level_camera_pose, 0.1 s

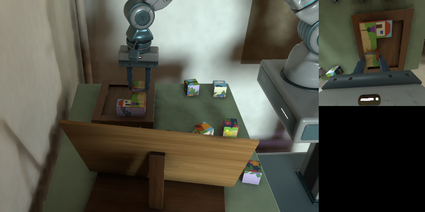R -47 540 857, -1 100 0, -100 -1 2, 39. Camera 612, 2 58 81, 100 -3 0
R488635464499600500400499502039

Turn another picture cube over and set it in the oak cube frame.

R489637464499600500400499502029
